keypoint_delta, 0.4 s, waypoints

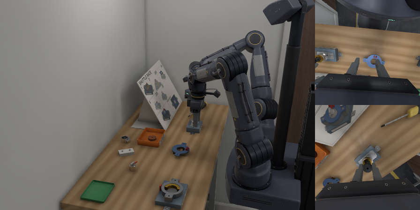R 193 778 1716, 0 100 0, 80 0 61, 25. L 179 738 1497, 0 100 0, -27 0 -96, 48. Base. Camera 1737, 0 40 92, 100 0 0

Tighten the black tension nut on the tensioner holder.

R500500500499500534499500463 L500500500 B500500500
